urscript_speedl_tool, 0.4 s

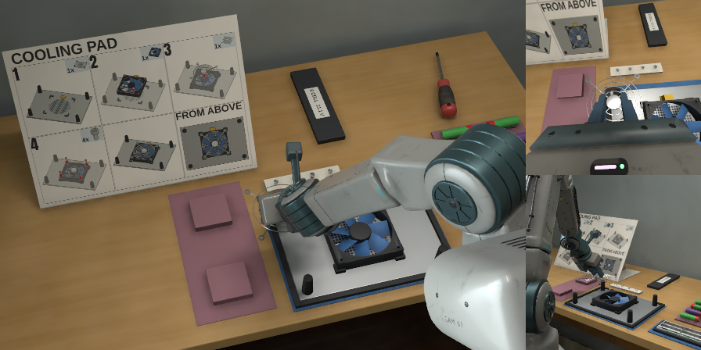R 27 1097 850, -16 75 64, 97 0 25, 26. Base. Camera 1181, -1 77 64, 100 1 0

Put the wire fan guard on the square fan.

speedl(in_tool([-0.080, 0.186, -0.067, 0.00, 0.00, 0.00]), a=5)
rq_move(255)
set_base([0.000, 0.000, 0.000])
